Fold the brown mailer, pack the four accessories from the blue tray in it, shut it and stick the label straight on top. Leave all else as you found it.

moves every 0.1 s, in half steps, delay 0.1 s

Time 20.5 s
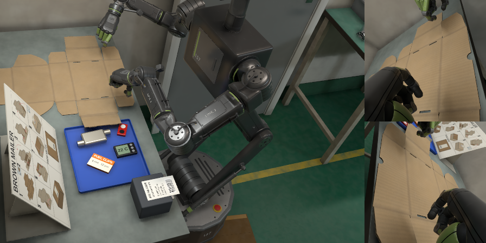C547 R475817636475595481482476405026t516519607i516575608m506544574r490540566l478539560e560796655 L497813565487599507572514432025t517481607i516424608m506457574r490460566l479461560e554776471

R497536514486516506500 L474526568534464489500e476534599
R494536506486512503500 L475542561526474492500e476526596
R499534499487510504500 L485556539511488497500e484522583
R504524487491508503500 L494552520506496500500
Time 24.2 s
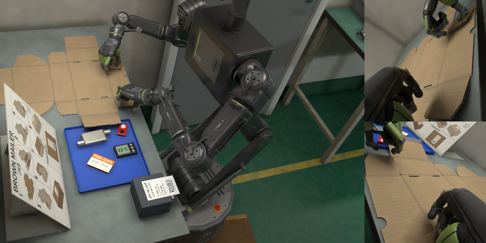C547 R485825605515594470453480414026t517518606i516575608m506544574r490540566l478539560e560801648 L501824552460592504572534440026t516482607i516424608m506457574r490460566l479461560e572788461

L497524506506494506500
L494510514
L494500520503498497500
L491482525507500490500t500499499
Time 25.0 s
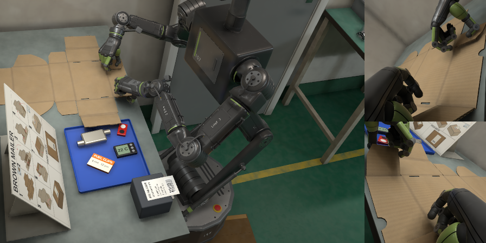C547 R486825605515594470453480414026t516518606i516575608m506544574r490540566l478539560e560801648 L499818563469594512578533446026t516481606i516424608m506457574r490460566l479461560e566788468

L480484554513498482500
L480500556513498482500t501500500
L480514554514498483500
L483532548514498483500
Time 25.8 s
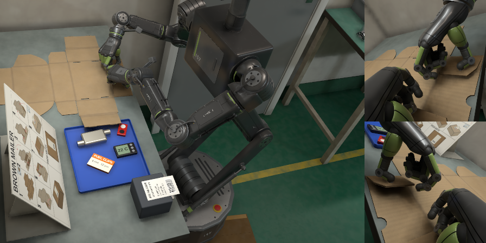C547 R485825605515594470453480414026t516518606i516575608m506544574r490540566l478539560e560801648 L492825585495595532586520454026t516481606i516424608m506457574r490460566l479461560e556789488

hold
Rt498500501
hold
R500504494501496501500 L499502496500502500500
R496478493508478511500 L494476497487520504500
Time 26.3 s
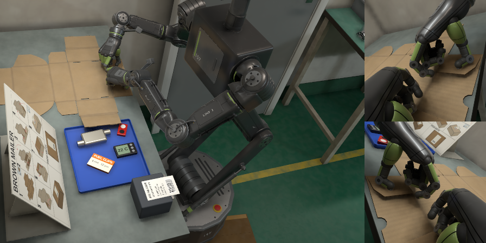C547 R486825605515594471454480413026t516519606i516575608m506544574r490540566l478539560e560801648 L492826586496594533587520454026t517481606i516424608m506457574r490460566l479461560e556789488

R490446490518460524500 L490444496473540510500
R483430494522452529500 L486430489466548511500
R479432496520454526500t501500500 L485434481469546511500
R460448508515464519500i500504500 L476450462476534507500
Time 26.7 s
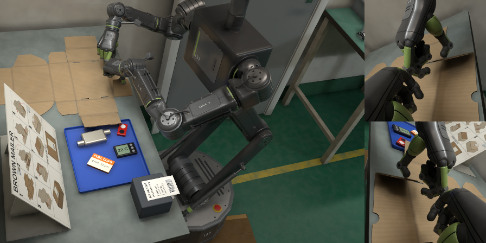C547 R481812607504599486484487402024t515518607i517571608m506544574r490540566l478539560e547794655 L488813582495599513567513427024t517481606i517428608m506457574r490460566l479461560e545771485

R436466526511478511500t501500499i499505500 L465468436486520503500i500496499
R416480543t501500499i500502500 L456484412
R412488547 L454492405
R429492539i500499500 L463496419500502500500i500501500e484470510
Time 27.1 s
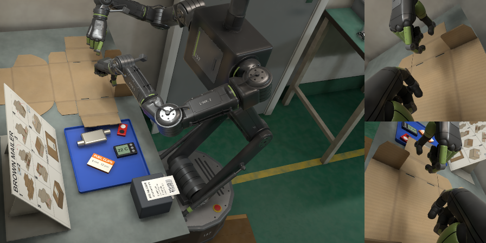C547 R465807615500600491495491401027t516518606i516576608m506544574r490540566l478539560e531785658 L479808566495600507561509421026t517481606i517424607m506457574r490460566l479461560e545765478

R452494528 L475498443e479460518
R477498514 L489498469
hold
R503500497 L504502496
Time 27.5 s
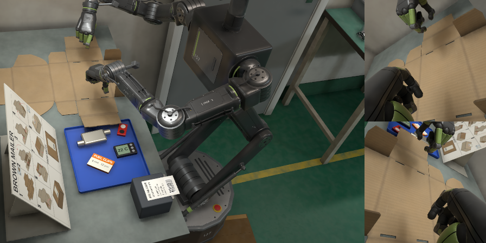C547 R458807619500600491495491401026t516518606i516575608m506544574r490540566l478539560e526782658 L476808559495600507560509420025t517481606i516425607m506457574r490460566l479461560e545760473

hold
hold
R502500490501498501500 L504504493500498500500 B500499498
R502500479 L506502483500496500500 B500497495
R500500469500496500500 L509502472500496500500 B500495491
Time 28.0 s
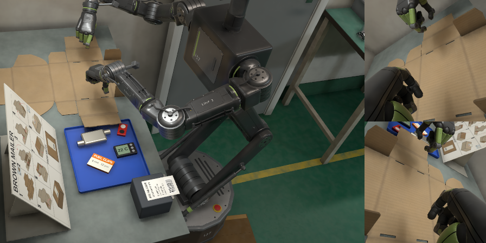C547 R458807618499600492495492400026t516518606i516575608m506544574r490540566l478539560e526782658 L476808559495600507560509421025t517481606i516425607m506457574r490460566l479461560e544760473

R499502462500494500500 L510502465500496500500 B500493487
R498502455500494500500 L512502458500494500500 B500491484
R498500446500492500500 L513502451500492500500 B500490481
R498500441500492500500 L515502446500492500500 B499489479
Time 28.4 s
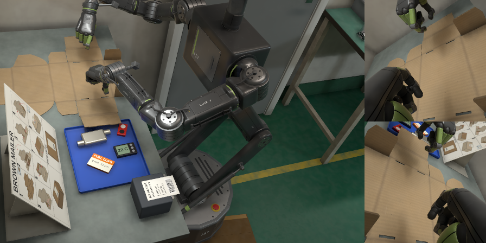C547 R457807618500600492495492400026t516518606i516575608m506544574r490540566l478539560e525783661 L476807558495600507560509421025t517481606i516425607m506457574r490460566l479461560e543760471

R496500436500492500500 L516502442500492500500 B499488479
R498500435500492500500 L515502441500492500500 B500488479
R498500438500492500500 L513502445500492500500e497492500 B500489479
R498500443500492500500 L512502449500492500500e494488503 B500490481
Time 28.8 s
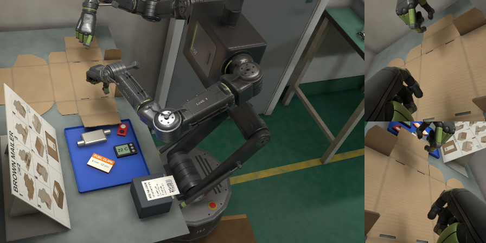C547 R458807618500600492495492400026t516518606i516575608m506544574r490540566l478539560e523784665 L476808558495600507560509421025t517481606i516425607m506457574r490460566l479461560e540761470

R499500450500494500500 L510502453500494500500 B500491483
R499500459500494500500 L510502459500494500500 B500492486
R499500467 L509502469 B500494489
R500500480 L507502482500498500500 B500496494
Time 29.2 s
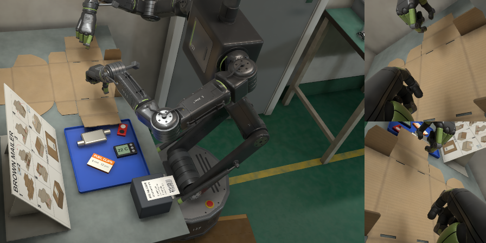C547 R458807619500600492495492400026t516518606i516575608m506544574r490540566l478539560e522785667 L476808559494600507560509421025t517481606i516425607m506457574r490460566l479461560e539760469

R503502489 L503502492
R503500494
hold
L503502497
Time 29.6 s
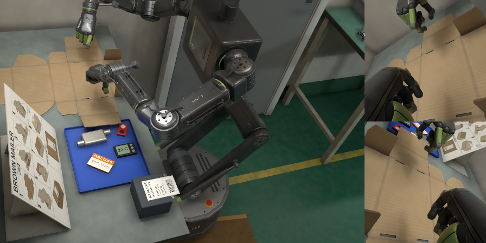C547 R458807619500600492494492401026t516518606i516575608m506544574r490540566l478539560e522785667 L476808559494600507560509421025t517481606i516425607m506457574r490460566l479461560e539760469

hold
hold
R504500499 L504500499e474510542
Le481530544
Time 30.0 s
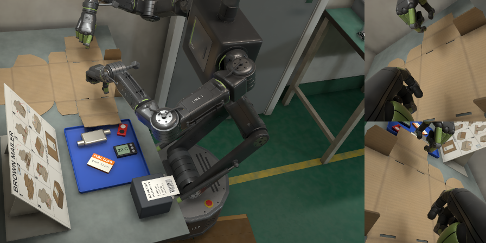C547 R458807619500600491494491401026t516518606i516575608m506544574r490540566l478539560e522785667 L476807559494600507560509421025t517481606i516425607m506457574r490460566l479461560e539761469

Le485546551
Le487552555
Le487550558
R503500497500500500500 Le485540556
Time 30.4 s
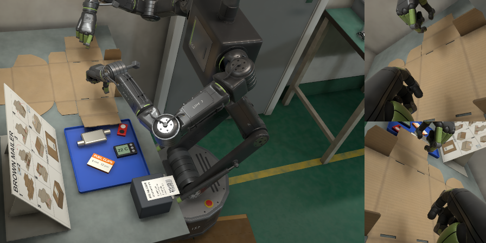C547 R458807619500600491494491401026t516518606i516575608m506544574r490540566l478539560e522785667 L476807559494600507560509421025t517481606i516425607m506457574r490460566l479461560e542772473

hold
hold
hold
R465510504 L472510469
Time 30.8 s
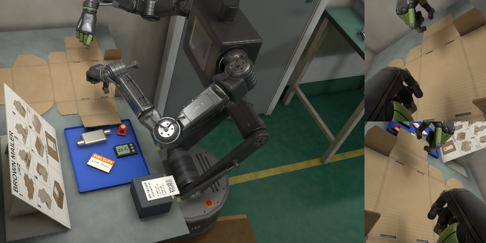C547 R458806619500600491494491401026t516518606i516575608m506544574r490540566l478539560e522785667 L476807559494600507560509421025t517481606i516425607m506457574r490460566l479461560e543775474

R425518512 L444518440
R408522515 L430522429
R409522513501498501500 L433524431
R416528509 L434528439
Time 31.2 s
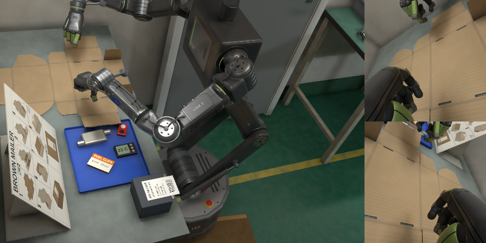C547 R442810621500600491495491401026t516518606i516575608m506544574r490540566l478539560e513783661 L464811547495600507560508420025t517481606i516425607m506457574r490460566l479461560e542773474

R428536504 L435536448501498501500
R445552495 L447552466
R465562490 L461564480
R487556490 L479560490499500501500
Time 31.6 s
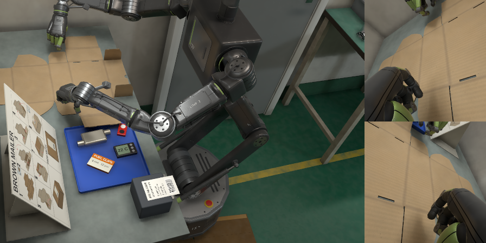C547 R425821621500600491495491401026t516518606i516575608m506544574r490540566l478539560e498775647 L450822537495600508560509421025t517481606i516425607m506457574r490460566l479461560e538774482

R506540494503500500500 L494546497
R513520496 L501526499
R511504497501500501500
R511498497
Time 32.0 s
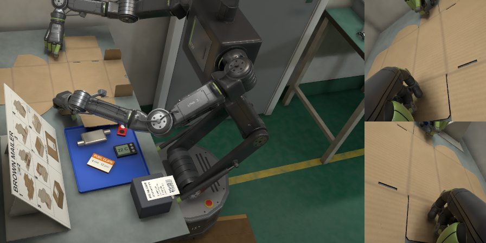C547 R424827621501600491496491400026t516518606i516575608m506544574r490540566l478539560e497775644 L449828537494600507560509421025t517481606i516425607m506457574r490460566l479461560e537776485

L504502499
hold
R511500497 L507508499
R510504496 L507512499
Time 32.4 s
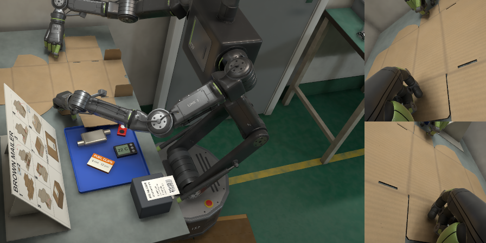C547 R424828621500600491496491400026t516518606i516575608m506544574r490540566l478539560e497775644 L449828537494600507560509421025t517481606i516425607m506457574r490460566l479461560e537776485

R510506493 L507514499
L506512500
hold
R511500492
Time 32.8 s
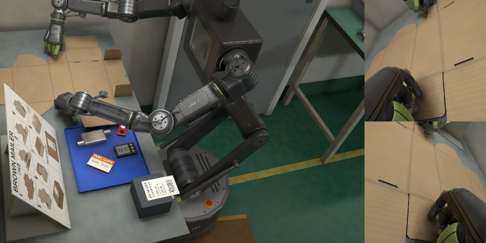C547 R423828621500600492495492400026t517518606i516575608m506544574r490540566l478539560e496774643 L450829537494600507560509421025t516481606i516425607m506457574r490460566l479461560e537777486

R513498490 L503508503
R513500487 L503508506
R514500486 L501506510501500499500
R516500485 L501506513t500500501
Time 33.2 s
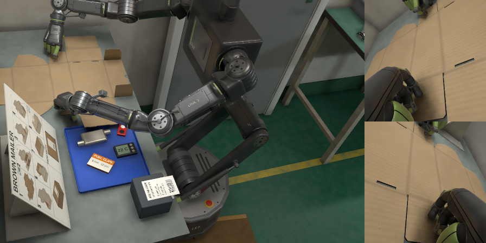C547 R423828620500600492496492400026t516518606i516575608m506544574r490540566l478539560e496775643 L450830538494600507560509421025t516481606i516425607m506457574r490460566l479461560e537777486

R516498485t500500501 L501504513
R514500486 L501504510
hold
hold
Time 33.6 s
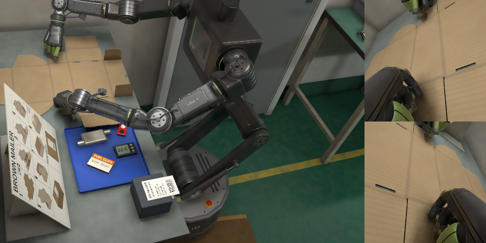C547 R424828618500600492496492400028t515517607i516575608m506544574r490540566l478539560e497776643 L449829540495600506561508421027t515483607i516425607m506457574r490460566l479461560e536776488

Rt501502499
Lt501498499
Rt501503499 L503506509
R513500496t502503499 L501504513
R513500504 L501502521
R511500509 L500502525t502497499
